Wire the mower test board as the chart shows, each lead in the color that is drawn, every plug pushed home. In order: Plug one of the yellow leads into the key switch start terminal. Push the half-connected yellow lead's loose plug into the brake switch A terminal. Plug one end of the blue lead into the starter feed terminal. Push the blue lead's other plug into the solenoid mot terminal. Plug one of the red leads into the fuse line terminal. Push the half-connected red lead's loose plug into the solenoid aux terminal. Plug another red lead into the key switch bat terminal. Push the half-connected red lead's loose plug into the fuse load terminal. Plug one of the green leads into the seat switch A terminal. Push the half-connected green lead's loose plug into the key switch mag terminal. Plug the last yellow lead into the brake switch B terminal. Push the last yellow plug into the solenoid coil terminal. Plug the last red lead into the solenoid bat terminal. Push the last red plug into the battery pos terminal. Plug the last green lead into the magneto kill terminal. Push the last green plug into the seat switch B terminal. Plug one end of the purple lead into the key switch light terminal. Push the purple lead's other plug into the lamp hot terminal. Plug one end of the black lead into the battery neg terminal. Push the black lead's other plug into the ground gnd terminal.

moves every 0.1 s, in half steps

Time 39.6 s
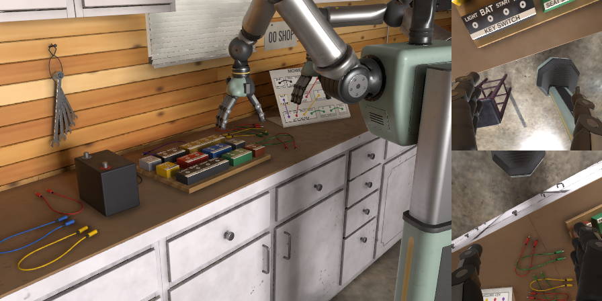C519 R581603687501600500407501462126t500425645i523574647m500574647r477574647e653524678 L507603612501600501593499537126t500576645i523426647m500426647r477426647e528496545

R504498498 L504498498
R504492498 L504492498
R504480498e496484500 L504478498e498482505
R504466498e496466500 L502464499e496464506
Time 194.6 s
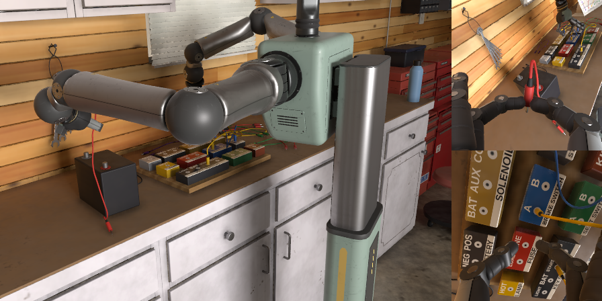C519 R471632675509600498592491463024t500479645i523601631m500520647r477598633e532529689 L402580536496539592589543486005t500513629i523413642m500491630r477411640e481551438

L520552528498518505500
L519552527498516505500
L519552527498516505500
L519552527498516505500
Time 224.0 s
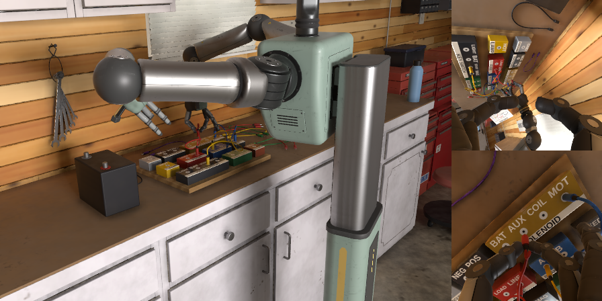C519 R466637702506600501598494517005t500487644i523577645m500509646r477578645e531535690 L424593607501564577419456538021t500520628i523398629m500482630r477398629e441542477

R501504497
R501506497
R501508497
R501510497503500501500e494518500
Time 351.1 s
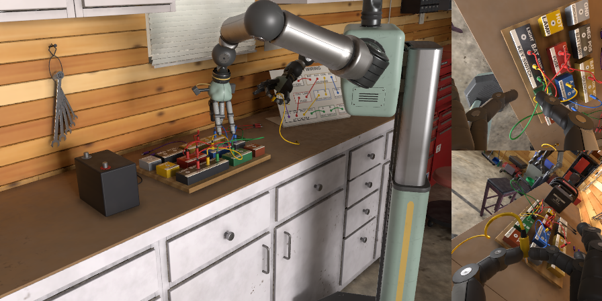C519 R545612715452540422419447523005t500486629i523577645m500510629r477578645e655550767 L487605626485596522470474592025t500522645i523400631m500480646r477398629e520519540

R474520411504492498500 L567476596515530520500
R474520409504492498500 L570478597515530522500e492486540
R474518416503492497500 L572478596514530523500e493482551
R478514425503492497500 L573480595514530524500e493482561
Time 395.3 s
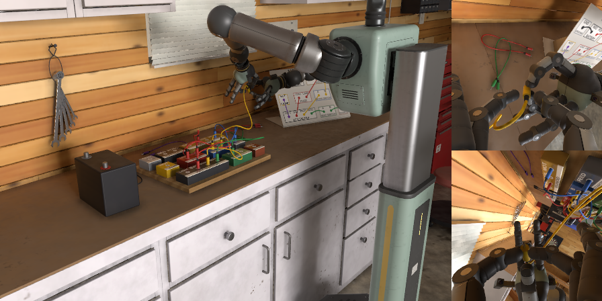C519 R521607738411515457544552427006t500486629i523577646m500509630r477578645e662582759 L520601736519573566587457523020t500519645i523405636m500482646r477405635e495524616

Lt500499500i500492493m500502500r500493495
L502500499t500496499i500496496m500507498r500497498
Lt500498500i500498498m500502500r500496497
Lt500496500m500504500
Lt500497501m500503501
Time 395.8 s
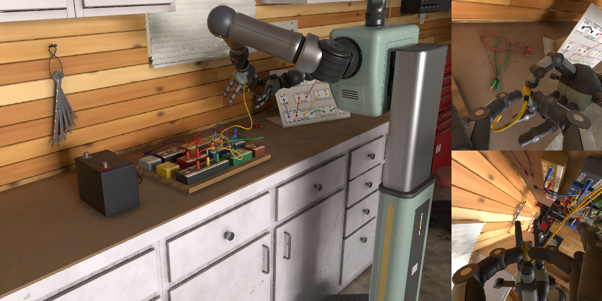C519 R521607738411515457544552427006t500486629i523577646m500509630r477578645e662582759 L521602736519573566587457523013t500516644i523398629m500486646r477398629e495524616

Lt500496501
Lt500496500m500504500
Lt500495500m500499500
Lt500492497i500502502m500513495r500502502
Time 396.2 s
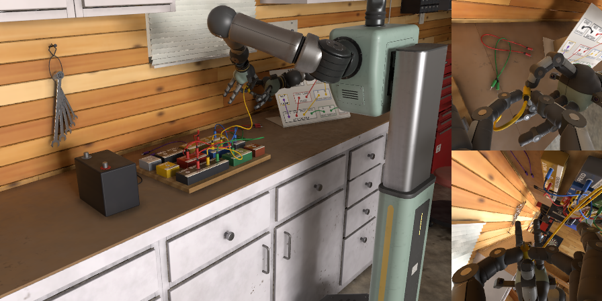C519 R521607738411515457544552427006t500486629i523577646m500509630r477578645e662582759 L521602736519573566587457523009t500513645i523397629m500487647r477397629e495524616

Lt500484492i500506505m500526486r500505504
Lt500477487m500537476r500506505
Li500506505m500536477r500506505
Li500506505r500506505
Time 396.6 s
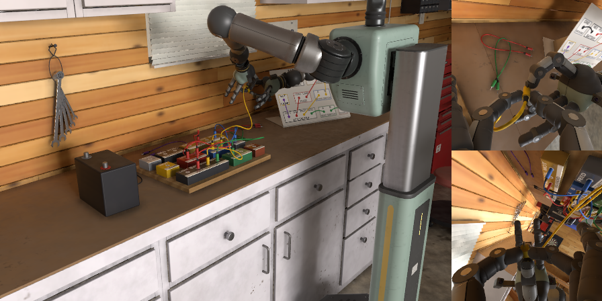C519 R521607738411515457544552427006t500486629i523577646m500509630r477578645e662582759 L521602736519573566587457523005t500512644i523403634m500489646r477403634e495524616

Li500506505r500506505
Li500507505r500507505
Rt500504498m500494497
Rt500502499m500498499
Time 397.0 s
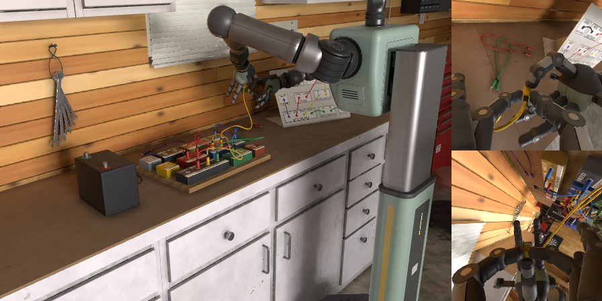C519 R521607738411515457544552427006t500486629i523577646m500509630r477578645e662582759 L521602736518573566587457523005t500511644i523411640m500489646r477411640e495524616

Rt500499500m500501500 Li500502501r500502501
Li500503502r500503501
Rt500498500m500501500
Rt500498500m500502500 Li500503502r500504502
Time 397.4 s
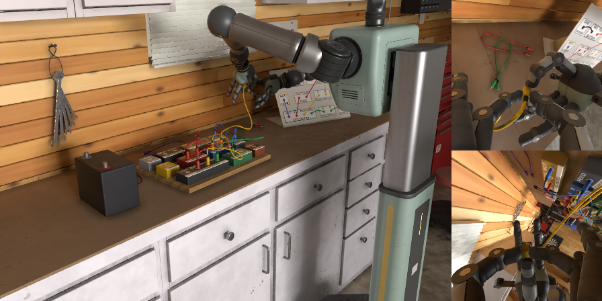C519 R521607738411515457544552427008t500485629i523577646m500510630r477578645e662582759 L521602736518573566587457523005t500511644i523413642m500489646r477414641e495524616

Rt500496500m500503500 Li500501500r500506503
Rt500494500i500507496m500507500r500507497
Rt500496499i500514492r500514492 Lr500505502
Ri500517490r500515491 Li500503501r500504502
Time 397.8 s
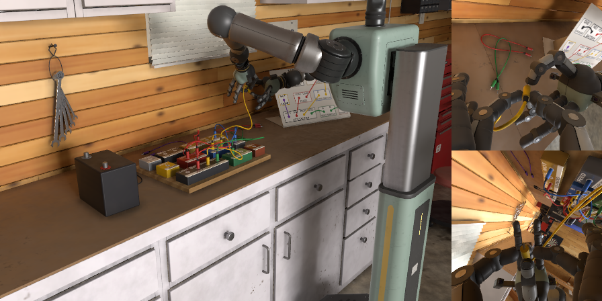C519 R521607738411515457544551427018t500480629i523586641m500516630r477586641e662582759 L521602736519573566587457523005t500511644i523415642m500489646r477420644e495524616

Ri500513492r500513491 Li500505502
Rt500501500i500511492m500501500r500512491
Ri500509493r500509493 Li500505502
Rr500506495
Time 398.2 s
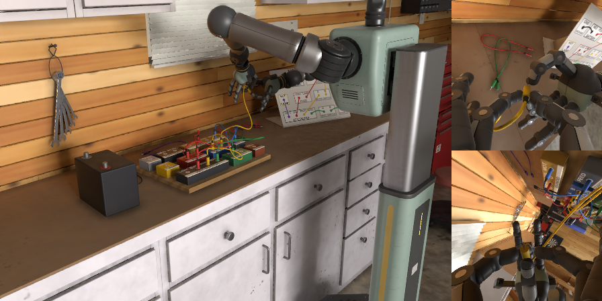C519 R521607738411515457544552427019t500480629i523599632m500517630r477600631e662582759 L521602736519573566587457523005t500511644i523421644m500489646r477422645e495524616

Ri500504497r500504497
R504496498i500502498
R506496498
R508494499 L495500493494494502500
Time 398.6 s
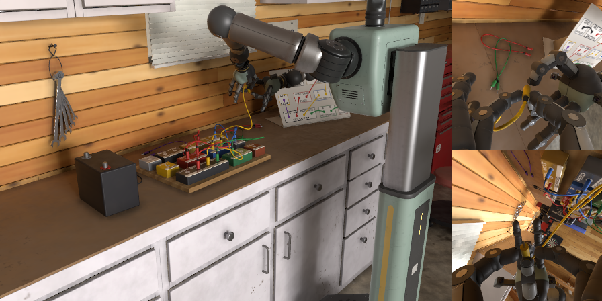C519 R522607738411515457544552427019t500481629i523602629m500518630r477603629e663582759 L520602736518573566587457524005t500511644i523422645m500489646r477422645e495524616

R511492500 L487502490487488505500
R516490502 L474506485476478510500
R520490502 L464514480465468514500
R523488504 L451518475456456518500
